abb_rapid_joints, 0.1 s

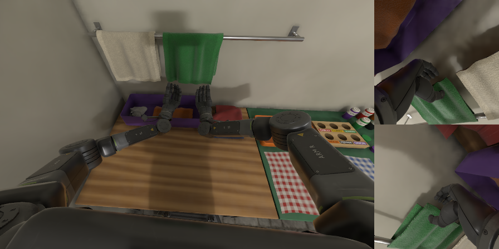R joints 72 13 -118 73 -39 -75 -47, 631 -44 1004, 64 8 77, 76 11 -64, 45, tips 15 17 124, 21 77 125, 4 77 125, -13 77 122, -28 79 109. L joints 45 31 -73 84 -67 -50 -61, 622 139 1012, 64 -9 77, -76 11 64, 45, tips 15 -17 125, 21 -77 125, 4 -77 125, -12 -78 122, -28 -79 109. Torso joints 335. Base. Head 5 52. Camera 75 7 1418, 60 5 -80, 9 -100 0
T_ROB_R: MoveAbsJ [71.8,12.7,-118.0,73.3,-39.4,-75.4,-47.1], vmax, fine, tool0;
T_ROB_R: g_MoveTo 45.0;
T_ROB_R: Set_thumb [14.8,16.8,124.2];
T_ROB_R: Set_index [21.1,77.1,125.4];
T_ROB_R: Set_middle [4.2,76.5,125.0];
T_ROB_R: Set_ring [-12.7,76.8,122.0];
T_ROB_R: Set_little [-28.0,78.8,109.1];
T_ROB_L: MoveAbsJ [44.8,30.6,-73.4,83.8,-67.1,-50.1,-60.7], vmax, fine, tool0;
T_ROB_L: g_MoveTo 44.9;
T_ROB_L: Set_thumb [14.8,-17.1,124.5];
T_ROB_L: Set_index [21.0,-76.7,125.1];
T_ROB_L: Set_middle [3.7,-77.2,124.9];
T_ROB_L: Set_ring [-12.5,-77.6,121.7];
T_ROB_L: Set_little [-27.6,-79.3,109.1];
Set_torso [334.7];
Set_base [0.0,0.0,0.0];
Set_head [5.0,51.9];

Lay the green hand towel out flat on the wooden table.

T_ROB_R: MoveAbsJ [71.3,12.5,-116.4,71.1,-40.2,-73.1,-47.0], vmax, fine, tool0;
T_ROB_R: g_MoveTo 45.1;
T_ROB_R: Set_thumb [14.9,16.7,124.2];
T_ROB_R: Set_index [21.1,77.2,125.3];
T_ROB_R: Set_middle [4.3,76.6,125.0];
T_ROB_R: Set_ring [-12.6,76.8,122.0];
T_ROB_R: Set_little [-27.9,79.0,109.0];
T_ROB_L: MoveAbsJ [45.8,29.7,-73.2,81.9,-67.0,-49.1,-60.1], vmax, fine, tool0;
T_ROB_L: g_MoveTo 44.8;
T_ROB_L: Set_thumb [14.9,-17.2,124.5];
T_ROB_L: Set_index [20.9,-76.8,125.1];
T_ROB_L: Set_middle [3.7,-77.3,124.8];
T_ROB_L: Set_ring [-12.4,-77.7,121.7];
T_ROB_L: Set_little [-27.6,-78.9,109.0];
Set_torso [333.8];
